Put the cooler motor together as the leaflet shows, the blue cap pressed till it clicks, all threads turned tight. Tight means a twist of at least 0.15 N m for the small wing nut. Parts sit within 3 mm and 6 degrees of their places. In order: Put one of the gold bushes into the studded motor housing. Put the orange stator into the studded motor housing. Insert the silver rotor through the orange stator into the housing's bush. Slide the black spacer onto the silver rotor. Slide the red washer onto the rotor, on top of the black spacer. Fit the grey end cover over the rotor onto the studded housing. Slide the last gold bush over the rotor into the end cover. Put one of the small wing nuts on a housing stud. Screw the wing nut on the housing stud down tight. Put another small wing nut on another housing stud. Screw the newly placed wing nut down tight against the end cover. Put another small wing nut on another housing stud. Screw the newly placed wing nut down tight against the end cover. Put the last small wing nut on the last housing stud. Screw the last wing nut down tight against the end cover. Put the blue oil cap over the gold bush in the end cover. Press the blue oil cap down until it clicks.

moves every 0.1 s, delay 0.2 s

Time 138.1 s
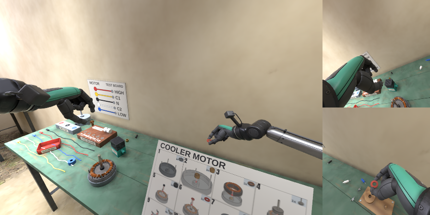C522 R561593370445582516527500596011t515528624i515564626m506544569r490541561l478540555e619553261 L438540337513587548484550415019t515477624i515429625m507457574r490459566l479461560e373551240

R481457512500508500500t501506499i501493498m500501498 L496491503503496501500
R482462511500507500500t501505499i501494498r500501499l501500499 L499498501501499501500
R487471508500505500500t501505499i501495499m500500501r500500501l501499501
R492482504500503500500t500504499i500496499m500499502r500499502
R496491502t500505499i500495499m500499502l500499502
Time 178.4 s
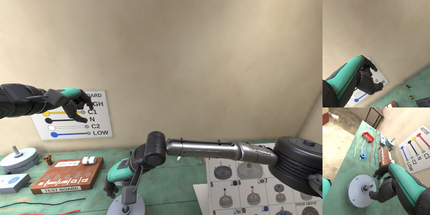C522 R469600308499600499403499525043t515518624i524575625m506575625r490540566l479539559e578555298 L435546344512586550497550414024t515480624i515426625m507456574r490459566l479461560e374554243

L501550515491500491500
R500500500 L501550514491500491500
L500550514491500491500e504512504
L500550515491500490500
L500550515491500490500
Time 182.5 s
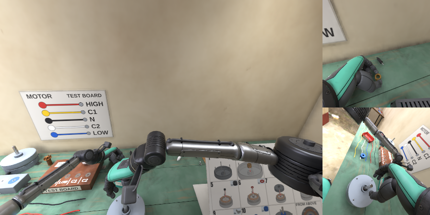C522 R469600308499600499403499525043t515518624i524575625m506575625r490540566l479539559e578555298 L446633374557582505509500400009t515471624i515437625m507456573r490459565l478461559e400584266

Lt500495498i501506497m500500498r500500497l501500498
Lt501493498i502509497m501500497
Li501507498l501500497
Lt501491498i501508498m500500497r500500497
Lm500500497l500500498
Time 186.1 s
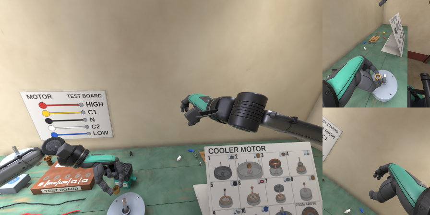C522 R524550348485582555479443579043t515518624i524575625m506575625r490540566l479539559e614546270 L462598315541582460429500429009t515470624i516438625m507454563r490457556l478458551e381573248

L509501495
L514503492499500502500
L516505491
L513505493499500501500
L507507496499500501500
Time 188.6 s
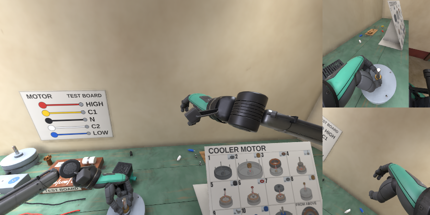C522 R524550347485582555479443579043t515518624i524575625m506575625r490540566l479539559e614546270 L469616311538582458430497429009t515470624i516438625m507454563r490457556l478458551e383579247

Lt500498500i500502500
Lt500501500i500499500
Li500499500
Lt500501500i500498500
Lt500502500i500497500
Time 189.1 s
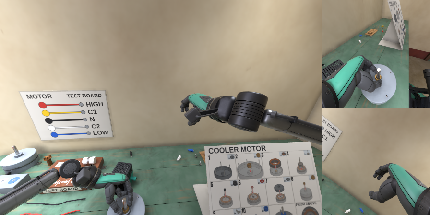C522 R524550347485582555479443579043t515518624i524575625m506575625r490540566l479539559e614546270 L469616311538582458430497429011t515472624i516437625m507454563r490457556l478458551e383579247

Lt500505500i500494500m500500502r500501501l500501501
Lm500501505r500501502
Li499496500m500500506r500502506l501502505
Lm499500506r500501504l500501504
Lm499501505
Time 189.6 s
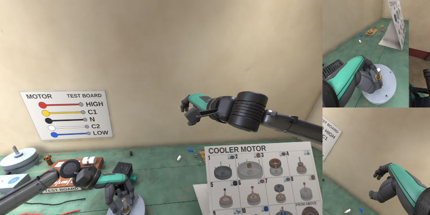C522 R524550347485582555479443579043t515518624i524575625m506575625r490540566l479539559e614546270 L469616311538582458430496429018t515476624i516432625m507455566r490458557l478459552e383579247

Lm500500502r500502503l501501503
Lm500500502r500502504
Lm500500502l501501503
Lm500501503r500500502
L500499500r500499501
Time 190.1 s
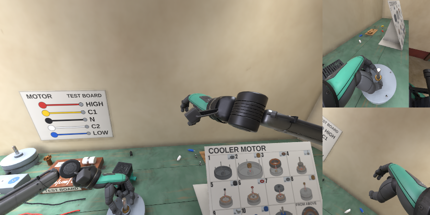C522 R524550347485582555479443579043t515518624i524575625m506575625r490540566l479539559e614546270 L469616311538582458430496429019t515476624i515430625m506456572r490461564l479461558e383579247

L500497500r500499501
L500493500
L499484501
L497476503
L492470508
L488468512
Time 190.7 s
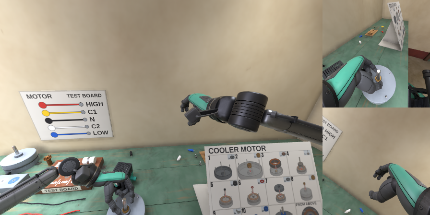C522 R524550347485582555479443579043t515518624i524575625m506575625r490540566l479539559e614546270 L469613311538582458429496429018t515476624i515430625m506457574r490460566l479461559e383578247

L488474511
L491484508
L496492504
L499497502
hold
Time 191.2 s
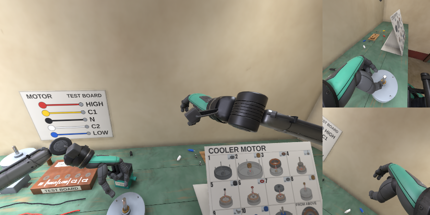C522 R524550347485582555479443579043t515518624i524575625m506575625r490540566l479539559e614546270 L464599316538582458430496429018t515476624i515430625m506457574r490460566l479461559e383574250

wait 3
Lt500502501i500498501
Lt500509502i500489502
Lt500521502i500479502
Lt500529499i500471498
Lt500526496i500477496
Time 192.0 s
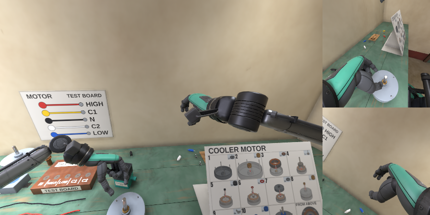C522 R524550347485582555479443579043t515518624i524575625m506575625r490540566l479539559e614546270 L464599317538582458430497429024t515480625i515426626m506457574r490460566l479461559e383574251

hold
Lt500507498
hold
hold
hold
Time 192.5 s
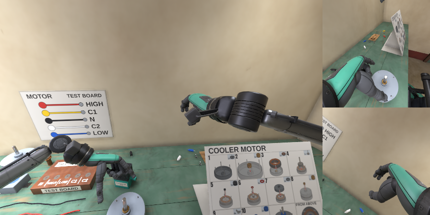C522 R524550347485582555479443579043t515518624i524575625m506575625r490540566l479539559e614546270 L464599316538582458430497429072t515512623i515395624m506457574r490460566l479461559e383574251

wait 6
L495499502504502501500t500491502i500510502
L489499506510505502500t500486502i500515502
L480498511517508502500t500485499i500516496
L472497516523511503500t500489495i500512491
L467497518526513503500t501491490i501511484
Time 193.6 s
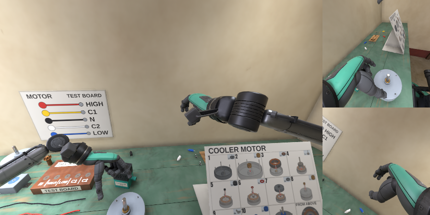C522 R524550347485582555479443579043t515518624i524575625m506575625r490540566l479539559e614546270 L461599319535587465426502433055t515502625i515407625m506457574r490460566l479461559e382573250

L465498519528514504500t501489484i501510487
L465498519529514504500t501490487i502510492
L465498519529514504500t501488492i502510498e494496489
L465499519529515504500t501490497i501505499
L465499519529515504500t500496499i500505500
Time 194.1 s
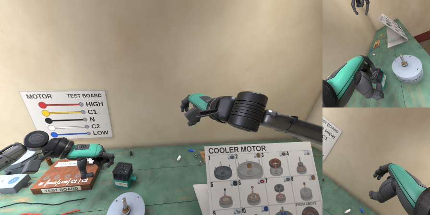C522 R524550347485582555479443579043t515518624i524575625m506575625r490540566l479539559e614546270 L442597330525597505412525460027t516484608i517426608m506457574r490460566l479461559e379572245

L465500518528514504500t500499500i500503500
L468500517526512504500
L476501513519509503500t500498500
L485500508512506502500t500497500
L493500504506504501500t500498499i500503499m500500499l500499500
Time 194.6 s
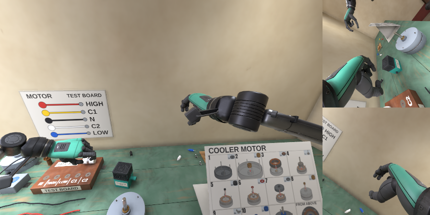C522 R524550347485582555479443579043t515518624i524575625m506575625r490540566l479539559e614546270 L424596342526585546405530497017t517477607i517433608m506457574r490460566l479461559e378573241

Lt501498500i500501500m499500500
Lt500499500i500502500m499500500
Lt501499500i500499500m500500501
Lt500499500i500499500 B500500499
B502494492
B504484480
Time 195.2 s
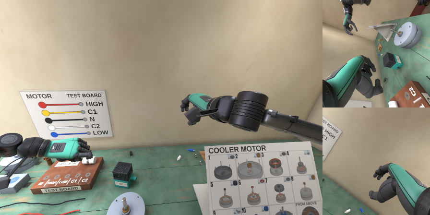C522 R524550347485582555479443579043t515518624i524575625m506575625r490540566l479539559e614546270 L422597343527582551404529504013t517473606i518434607m506457574r490460566l479461559e379574241

B506473465
L506499502500500501500 B508463452
B510454441
B511448434
B511445428
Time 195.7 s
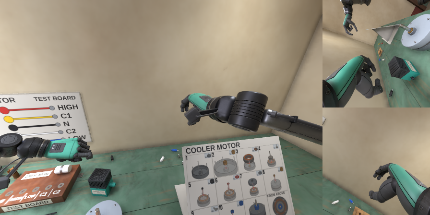C522 R524550347485582555479443579043t515518624i524575625m506575625r490540566l479539559e611546272 L422597343527582551404529504013t517473606i518434608m506457575r490460566l479461559e377574238

B510444426
B510445428
B510448433
B509454440
B508462450
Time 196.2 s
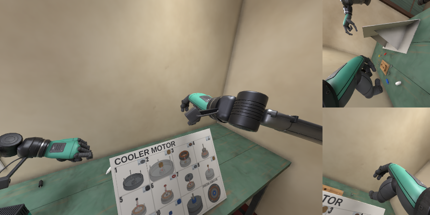C522 R524550347485582555479443579043t515518624i524575625m506575625r490540566l479539559e610546271 L421597343527582551404529504013t517473606i518434608m506457575r490460566l479461559e376574237

B507472463
B504483477
B501493491
hold
hold
